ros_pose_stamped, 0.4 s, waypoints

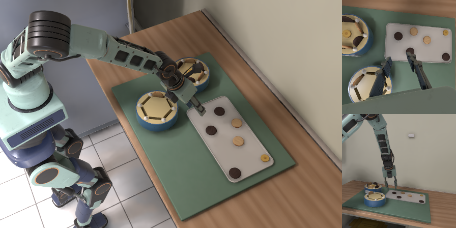R 471 -343 121, 40 -14 -90, 9 -98 19, 51. Camera -89 -897 1180, 36 45 -82, 79 -62 1
pose: {position: {x: 0.4705, y: -0.3434, z: 0.1208}, orientation: {x: 0.974, y: 0.065, z: 0.202, w: 0.084}}
gripper: {position: 0.0509}

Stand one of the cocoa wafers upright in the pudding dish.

pose: {position: {x: 0.4784, y: -0.3959, z: 0.0868}, orientation: {x: 0.907, y: -0.044, z: 0.417, w: 0.046}}
